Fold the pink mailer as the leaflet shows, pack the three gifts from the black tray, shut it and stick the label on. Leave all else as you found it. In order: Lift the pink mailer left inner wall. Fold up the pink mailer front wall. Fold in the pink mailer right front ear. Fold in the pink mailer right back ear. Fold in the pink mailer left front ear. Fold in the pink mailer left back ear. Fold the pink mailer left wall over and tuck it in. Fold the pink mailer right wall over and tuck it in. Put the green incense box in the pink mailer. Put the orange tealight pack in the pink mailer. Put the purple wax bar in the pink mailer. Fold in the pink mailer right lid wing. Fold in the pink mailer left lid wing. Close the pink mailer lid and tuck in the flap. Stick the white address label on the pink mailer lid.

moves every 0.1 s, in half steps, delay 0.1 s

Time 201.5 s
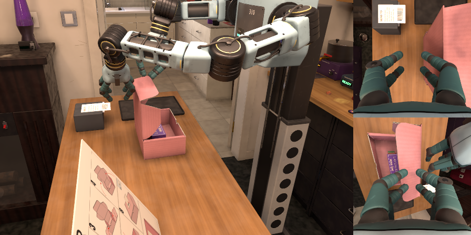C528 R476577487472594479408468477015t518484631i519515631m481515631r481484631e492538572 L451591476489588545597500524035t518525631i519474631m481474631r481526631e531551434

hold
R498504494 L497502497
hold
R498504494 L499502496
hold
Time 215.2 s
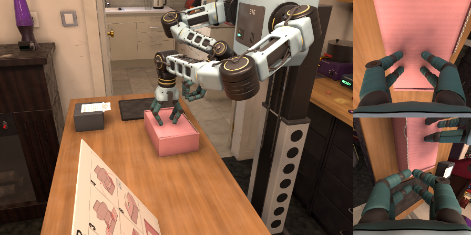C528 R511612521440578480426437475002t518491629i519509629m481509629r481491629e493553585 L491621488498600500595502532034t518526631i519475631m481475631r481526631e540562428

Rt500520489i500472482m500472481r500528481
Rt500521487i500470478m500470478r500530478
Rt500514492i500480486m500479486r500521486
Rt500507496i500488493m500488493r500512493
Rt500501500i500498499m500497499r500503499
Rt500496502i500505502m500504502r500496502 Lm500499501
Rt500496502
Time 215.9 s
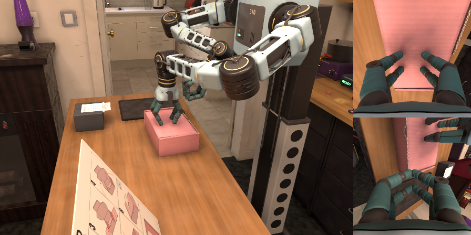C528 R511612521440578480426437475000t518493628i519506627m481506628r481494628e493553585 L491621488498600499595502532035t518526631i519475631m481475632r481526631e540562428

hold
Rt500506497i500492496m500491496r500509496 Lm500499500
Rt500517491i500477486m500476486r500524486
Rt500523486i500468477m500468476r500532476
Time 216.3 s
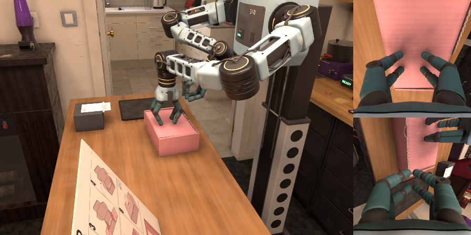C528 R511612521440578480426437475000t518492629i519508628m481507628r481493628e493553585 L491621488498600499595502532035t518526631i519475631m481475631r481526631e540562428

Rt500517490i500475484m500475482r500525482
Rt500511494i500484490m500483489r500517489
Rt500504498i500493496m500492495r500508495
Rt500498501i500503501m500502500r500498500
Rt500496502i500505503m500504502r500496502
Ri500504502
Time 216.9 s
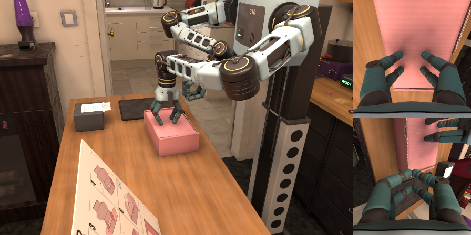C528 R511612521440578480426437475000t518492629i519507628m481508628r481493628e493553585 L491621488498600500595502532035t518526631i519475631m481475631r481526631e540562428

Rt500505498i500493497m500493497r500507497
Rt500516491i500477486m500477485r500523485
Rt500523485i500468476m500469475r500531475
Rt500517490i500475483m500476482r500524482
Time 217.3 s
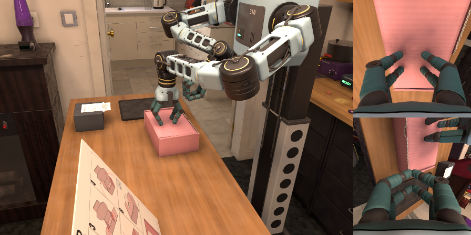C528 R511612521440578480426437475000t518494628i519505627m481506627r481495627e493553585 L491621488498600500595502532035t518526631i519475631m481475631r481526631e540562428

Rt500510495i500484490m500484490r500516490
Rt500504498i500493496m500493496r500507496
Rt500498501i500502501m500503501r500497501
Rt500496502i500505502m500505502r500495502
hold
Rt500504499i500494498m500493498r500507498
Rt500516492i500478487m500477487r500523487
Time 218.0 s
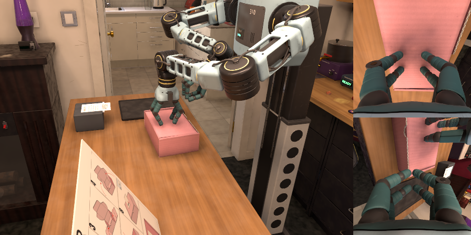C528 R511612521440578480426437475000t518492629i519508628m481508628r481492628e493553585 L491621488498600500595502532035t518526631i519475631m481475631r481526631e540562428

Rt500523485i500468476m500467476r500533476
Rt500518489i500475482m500474481r500526481
Rt500511494i500483490m500482489r500518489
Rt500505498i500492496m500491495r500509495
Rt500498501i500502501m500501500r500499500
Rt500496502i500505502m500504502r500496502
hold
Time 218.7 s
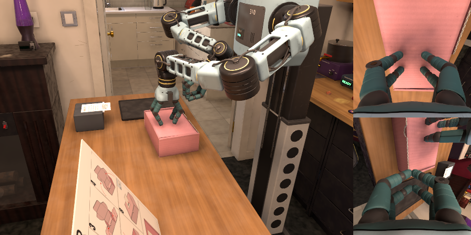C528 R511612521440578480426437475000t518492629i519507628m481507628r481493628e493553585 L491621488498600500595502532035t518526631i519475631m481475631r481526631e540562428

Rt500501499i500498499m500497499r500503499
Rt500513493i500482490m500481489r500519489
Rt500522486i500470478m500469477r500531477
Rt500519488i500474480m500472479r500528479
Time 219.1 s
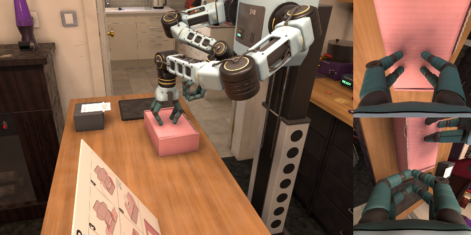C528 R511612521440578480426437475000t518494628i519504626m481505627r481495627e493553585 L491621488498600500595502532035t518526631i519475631m481475631r481526631e540562428

Rt500512493i500482488m500481487r500519487 Lm500500501
Rt500505497i500491495m500490494r500511494
Rt500499501i500501501m500499500r500501500
Rt500496502i500506503m500504502r500496502
hold
Rt500501500i500499499m500498499r500502499
Rt500513493i500482489m500482489r500518489
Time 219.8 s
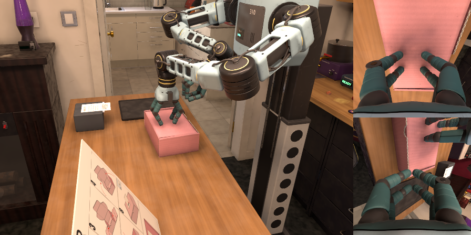C528 R511612521440578480426437475002t518491629i519509629m481508629r481492629e493553585 L491621488498600500595502532035t518526631i519475631m481475631r481526631e540562428

Rt500522486i500470478m500469477r500531477 Lm500499501
Rt500518489i500474481m500472480r500528480 Li500499500
Rt500511494i500483489m500481488r500519488
Rt500505498i500491496m500490495r500510495
Rt500498501i500501501m500499500r500501500
Rt500495502i500506503m500504502r500496502
Rm500504502
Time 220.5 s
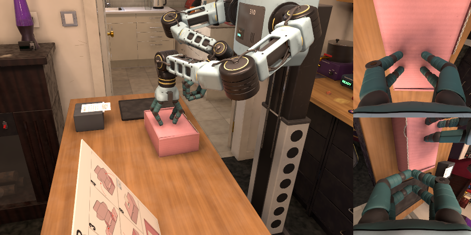C528 R511612521440578480426437475000t518493628i519506627m481506628r481494628e493553585 L491621488498600499595502532035t518526631i519474631m481474631r481526631e540562428

Rt500501500i500499500m500498499r500502499
Rt500513494i500482490m500482489r500518489
Rt500522487i500470478m500469478r500531478
Ri500474481m500473480r500527480 Li500500501
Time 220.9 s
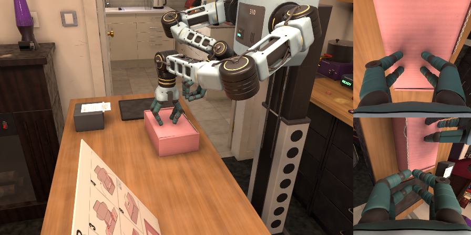C528 R511612521440578480426437475000t518494628i519505627m481506627r481495627e493553585 L491621488498600499595502532035t518526631i519474631m481474631r481526631e540562428

Rt500512494i500483489m500481488r500519488
Rt500505497i500492495m500490494r500510494
Rt500499501i500501501m500499500r500501500
Rt500495502i500506503m500504502r500496502
Rm500504502r500496502
Rt500499500i500501500m500499500r500500499
Rt500512494i500483490m500483490r500517490
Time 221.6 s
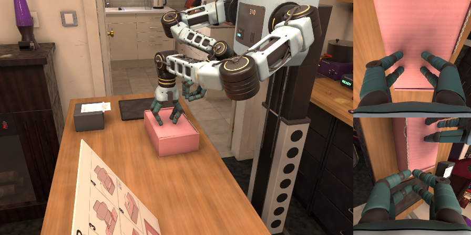C528 R511612521440578480426437475002t518490629i519509628m481508628r481492629e493553585 L491621488498600500595502532035t518526631i519475631m481475631r481526631e540562428

Rt500522487i500470479m500470479r500530479
Rt500520488i500472480m500471478r500529479
Rt500513493i500481488m500479487r500520487
Rt501506497i500490494m500488493r500512493
Rt501500501i500499500m500497499r500502499
Rt500495502i500506503m500504502r500495502
Rt500496502i500506503m500504502
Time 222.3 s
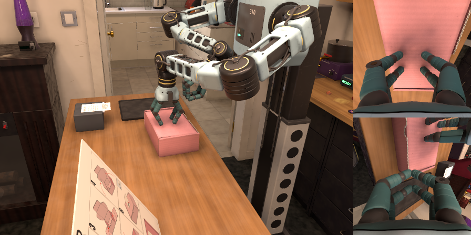C528 R511612521440578480426437475000t519492629i519506627m481507628r481493627e493553585 L491621488498600500595502532035t518526631i519475631m481475631r481526631e540562428

Rt500498501i500503501m500502501r500499501
Rt500511495i500485492m500485491r500516492
Rt500521488i500471481m500471480r500529481 Li500499500
Rt500521486i500471478m500470477r500530477
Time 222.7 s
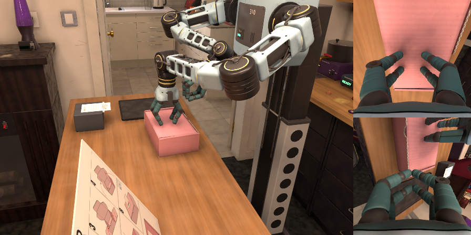C528 R511612521440578480426437475000t519494628i519504626m481506627r481495627e493553585 L491621488498600500595502532035t518526631i519475631m481475631r481526631e540562428

Rt500515491i500478485m500476484r500523484
Rt500509496i500487492m500485491r500515491
Rt500503499i500495497m500493496r500507496
R476512494t500500499i500498498m500496497r500503497 L494514492502500496500
R444524490500500503500t500491501i500508501m500507501r500492501 L481514487502502496500
R414528497500502506500t500483503i500518504m500518504r500482504 L466514482502506496500
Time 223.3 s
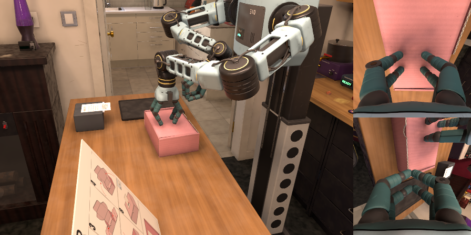C528 R509613520440577480427437475000t519491628i519506626m481507627r481493627e493553586 L491621488498600499595502531033t518526631i519476631m481476631r481526631e540562428

R398520513497502508500t500484503i500519505m500520504r500480504e503468571 L454514476502508496500i500498501
R393506528496502511500t500491502i500513504m500514503r500486503 L444512471500508497500m500493502
R393492541495502515500t500498501i500505502m500505501r500495501 L441514471502508499500i500494502m500491503r500499500
R394484546494504518500t500501500i500500501m500500501 L451514476502508499500i500492502m500489503
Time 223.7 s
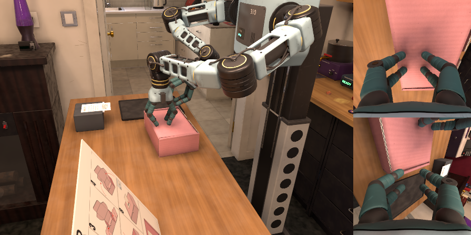C528 R495614523436574480429433477031t519476631i519523631m481525631r481476631e493549593 L485621485500600500596500528030t518526631i519480630m481481630r481526631e538561429

R397478546494504521500t500502500i500499500m500498500r500502500 Li500491502m500487503
R395484531494506524500i500498500m500498500e519474568 L482500489i500497501m500495501r500497500
R391496511494506524500t500502500m500498500r500502500e513486539 L489480491t500497500i500501500m500501499r500494500
R387508494494504524500i500498500m500498500r500502500e506496513 L496450474504500505500t500496499i500506498m500508497r500495499
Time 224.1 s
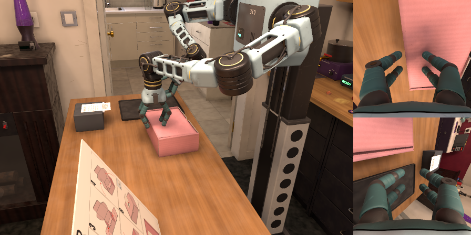C528 R476611530427564479438424482028t519478631i519522631m481523631r481477631e496544605 L480621483501600501597499525037t518526631i519473632m481471632r481527631e537560431

R388518483495504522500m500498500r500502500e500504500 L501424446511500507500t500499500i500502500m500503499r500498500
R390522479495504522500e498512491 L510420413519500507500t500501500
R393528476494502521500e497520481 L513436386526500506500i500499500
R393534473494502518500t500501500i500499500m500499500r500501500e496524474 L513458368531500505500
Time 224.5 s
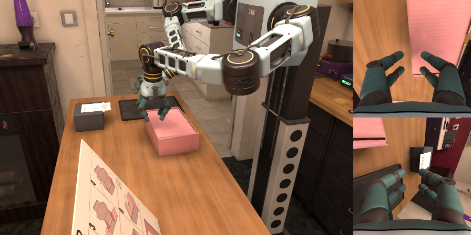C528 R458614528419555479447416486025t519479631i519521631m481521631r481479631e495545602 L481609473497600509597501525034t518525631i519475631m481475631r481525631e544556420

R394542472496502517500e497528471 L513478358534500505500
R407542474496500514500m500499500r500501500e498528473 L509492382528500505500
R429538479m500499500e500522482 L505500422
R457526487 L501502465507500502500
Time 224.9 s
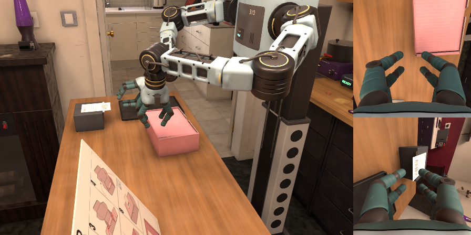C528 R444619524415548479454412488024t519480631i519520631m481520631r481480631e494549597 L483606455494597524597500525034t518526631i519475631m481475631r481525631e555555411

R478516493
hold
R496506495
hold
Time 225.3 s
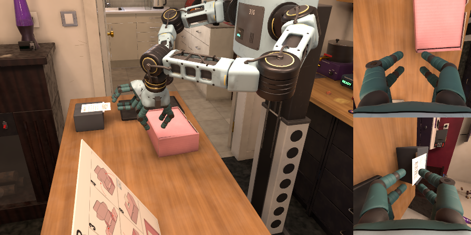C528 R440621523414547478455411488024t519480631i519520631m481520631r481480631e494551595 L483606453493597525597500525034t518526631i519475631m481475631r481525631e557554409

hold
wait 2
R499504498
R500504500
hold
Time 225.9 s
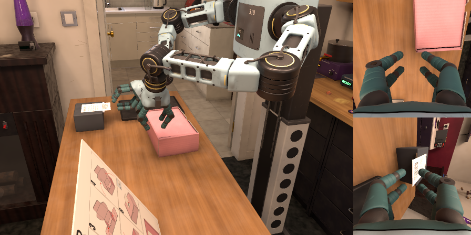C528 R440621523414547478455412488024t519480631i519520631m481520631r481480631e494551595 L483606453493597525597500525034t518526631i519475631m481475631r481525631e557554409

hold
hold
R479512494
R461520491
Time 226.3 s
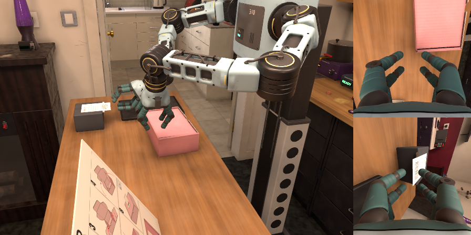C528 R439621523414547478455412488024t519480631i519520631m481520631r481480631e494551595 L483606453493597525597500525034t518526631i519475631m481475631r481525631e557554409

R451522489
R455518491
R468512490
R479506494
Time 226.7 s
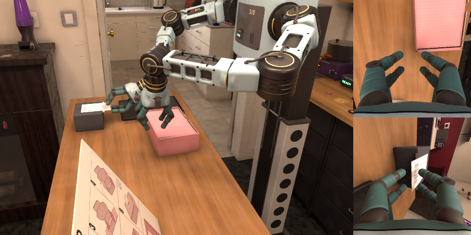C528 R433624522414547478455412488024t519480631i519520631m481520631r481480631e494553592 L483606453493597525597500525034t518526631i519475631m481475631r481525631e557554409

hold
hold
R496504495
hold
hold
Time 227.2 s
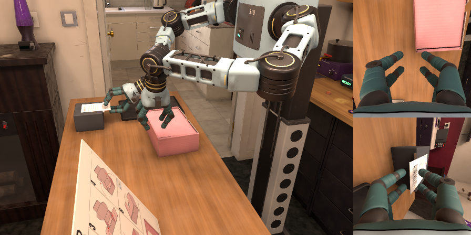C528 R431624522414547478455412488024t519480631i519520631m481520631r481480631e494553591 L483606453493597525597500525034t518526631i519475631m481475631r481525631e557554409

hold
Rt500505500i500495500m500495500r500504500
hold
Rt500505500i500495500m500495500r500504500
Rt500505500i500495500m500495500r500504500
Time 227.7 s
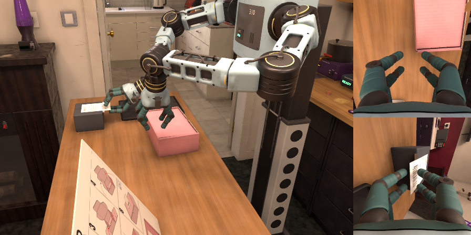C528 R431624522414547478455412488017t519484631i519517631m481517631r481482631e494553591 L483606453493597525597500525034t518526631i519475631m481475631r481525631e557554409

Rt500505500i500495500m500495500r500504500
Rt500505500i500495500m500495500r500504500
Rt500505500i500495500m500495500r500504500
Rt500505500i500495500m500495500r500504500
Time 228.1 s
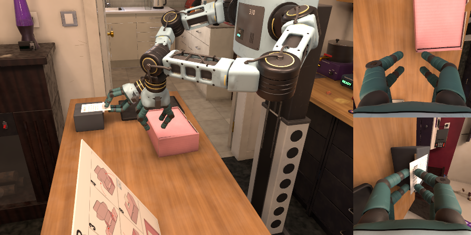C528 R431624522414547478455412488004t519490631i519511631m481511631r481487631e494553591 L483606453493597525597500525034t518526631i519475631m481475631r481525631e557554409

Rt500505500i500495500m500495500r500504500
Ri500499500m500499500r500504501
Rt500502499r500504500
Rt500501499m500500499r500505500
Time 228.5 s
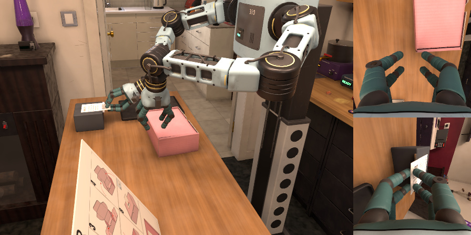C528 R432624522414547478455411488000t519493632i519509632m481509632r481492631e494553591 L484606453493597525597500525034t518526631i519475631m481475631r481525631e557554409

Rt500507497i500489496m500490496r500506497
Rt500511495i500482492m500482492r500513493
Rt500515493i500477488m500477489r500518490
Rt500514493m500479489
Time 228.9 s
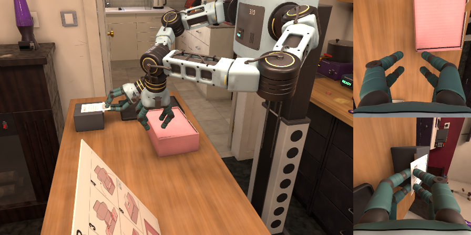C528 R431624522414546478455411488000t519494631i519508632m481507631r481493631e494553591 L484606453493597525597500525034t518526631i519475631m481475631r481525631e557554409

R497506497500502497500i500479489
hold
hold
hold
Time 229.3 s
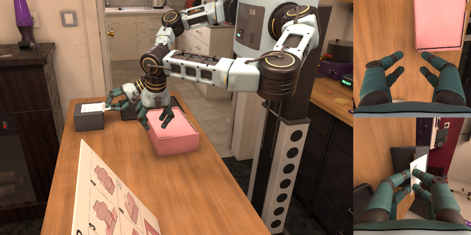C528 R431623522414547478455412489000t519495631i519507631m481507631r481494631e494553591 L484606453493597525597500525034t518526631i519475631m481475631r481525631e557554409

hold
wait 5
R502494499e498484513
R504482499500500500500
R507464499500500503500
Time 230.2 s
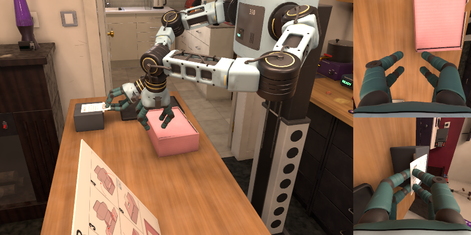C528 R431623522414547478455412489000t519495631i519507631m481507631r481495630e494552591 L483606453493597525597500525034t518526631i519475631m481475631r481525631e557554409

R511446501498500507500
R518424503496500514500
R525414502496500517500e502462543
R549426487496500517500
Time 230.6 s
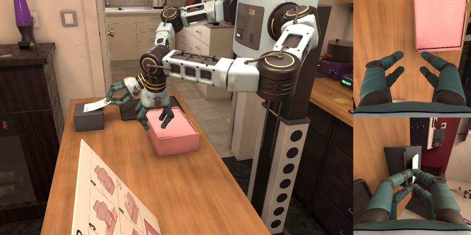C528 R434613523412543478459410490000t519496631i519507631m481506631r481495630e494547596 L484605453493597525597500525034t518526631i519475631m481475631r481525631e557554409

R576446472498498513500
R598464458498496510500
R610472453499496508500e498504488
R614482452498496507500e498512476
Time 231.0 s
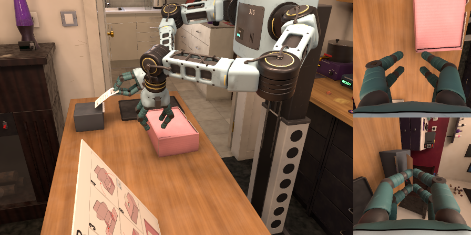C528 R444604520410537476464407491000t519496631i519507631m481506631r481495630e494546596 L483606453494597525597500525034t518526631i519475631m481475631r481525631e557554409

R617492453498498507500e497520466
R617500453498496507500e499530456
R616506451498496507500e501536446
R617510450500496506500e505542441
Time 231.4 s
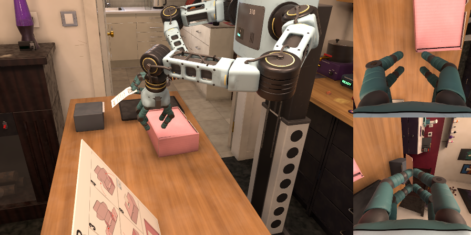C528 R462601513409533474468406491000t519496631i519507631m481506631r481495630e493548590 L484606453493597525597500525034t518526631i519475631m481475631r481525631e557554409

R617512450498496507500e509546434
R619512451e516550429
R617512453498496507500e522550424
R617512453e529552420
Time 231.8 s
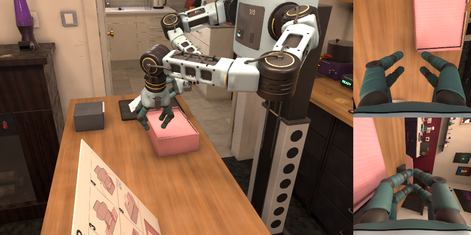C528 R482602505409530471472404491000t519496630i519507631m481506631r481495630e494556578 L483606453494597525597500525034t518526631i519475631m481475631r481525631e557554409

R611512455498496507500e534550423
R581510465
Rt500511495i500479488r500515492
R515504490
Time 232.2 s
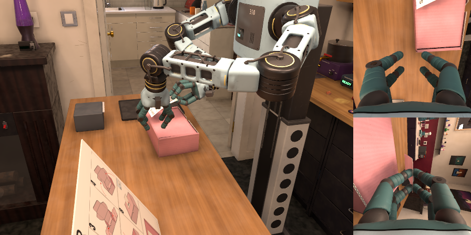C528 R499604499409526469475404492000t519496630i519507631m481506631r481495630e499564565 L484606453493597525597500525034t518526631i519475631m481475631r481525631e557554410

hold
hold
hold
hold
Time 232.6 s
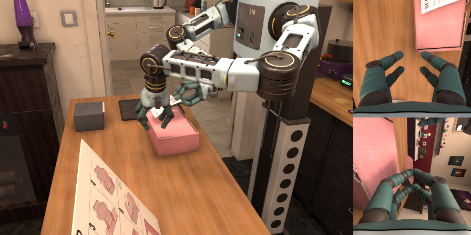C528 R501604498409526469476403492000t519496631i519507631m481506631r481495630e500565564 L483606453494597525597500525034t518526631i519475631m481475631r481525631e557554410

hold
R499502496
R499502496
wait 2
R497522500500500497500
R497542503502502496500 L495504504
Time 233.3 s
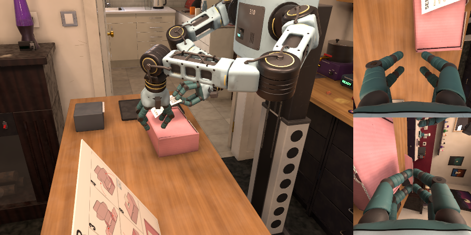C528 R502604498409526469475403492000t519496631i519507631m481506631r481495630e500565564 L483606453493597525597500525034t518526631i519475631m481475631r481525631e557554410

R497554503503502495500 L490508540492498497500
R498552501503502495500 L481512582485496495500
R499544498502500493500e504512507 L474514617478494493500e412504567
R499536498502500493500 L471516632475492492500e401502584
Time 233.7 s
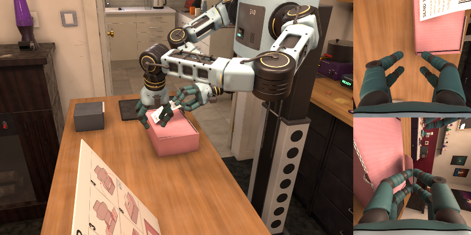C528 R502611498409528470473404491000t519496631i519507631m481506631r481495630e502569564 L482607460495598520597499526034t518526631i519475631m481475631r481525631e550555415

R499524498 L469518637474492494500
L473526631474494494500
L480552609478494495500
L488574581485496497500
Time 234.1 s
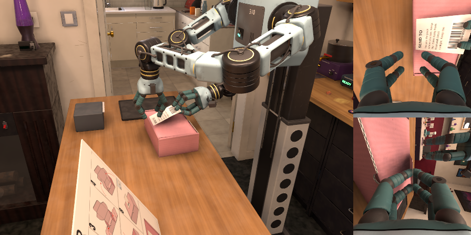C528 R502615498410531470471405491000t519496631i519507631m481506631r481495630e503569564 L477610482499600506595499530034t518526631i519475631m481475631r481525631e535556431

L495568546
hold
L498520504
L499508498500500500500
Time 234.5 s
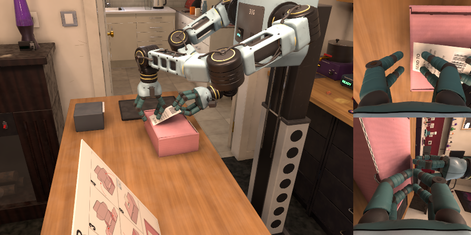C528 R502615498410531470471405490000t519496631i519507631m481506631r481495630e503569564 L477619490500600500595500532034t518526631i519475631m481475631r481525631e533559437

hold
Rt500510495i500478487m500480489r500514492
hold
hold
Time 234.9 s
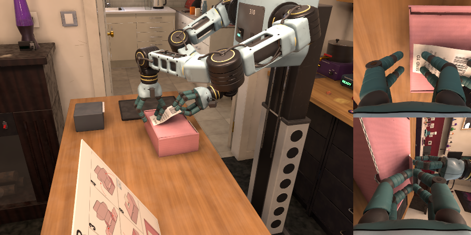C528 R502615498410531470471405490000t519496631i519507631m481506631r481495630e503569564 L477619490500600500595500532034t518526631i519475631m481475631r481525631e532560437

R500504503 L497506497
R502504506e498508523 L499512498
R501504507 L499520498
L499526498
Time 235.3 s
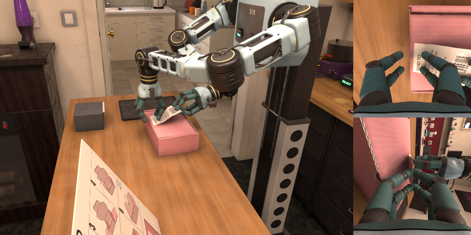C528 R502615499410531470471405490000t519496631i519507631m481506631r481495630e503570566 L477620490500600500595500532034t518526631i519475631m481475631r481525631e532560438

L499528498
L497528497
L497532497
L497534497
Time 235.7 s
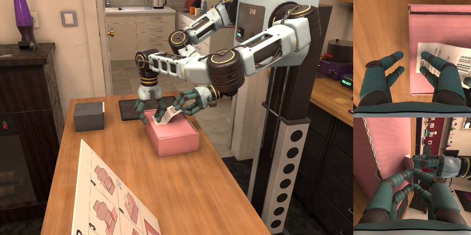C528 R502615500410531470471405490000t519495631i519506631m481506631r481495630e503570566 L477621490501600500595499531034t518525631i519475631m481475631r481525631e532561438

R497502497 Lr500501501
L496532495
Lr500502502
L496532495498498504500t500502502
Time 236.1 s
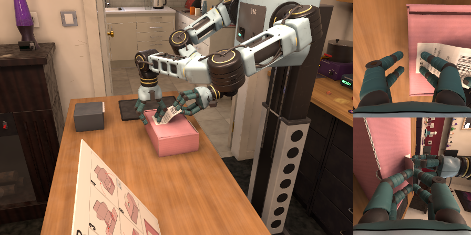C528 R502615500410531470471405490000t519495631i519506631m481506631r481495630e503570566 L477622491502600501595498531033t518524630i519475631m481475631r481524630e532561439

hold
Lr500503503
hold
Rt500506497i500489494m500490495r500507496 Lt501502502
Rt499500500i500501500m500499500r500499500 Lt501503502
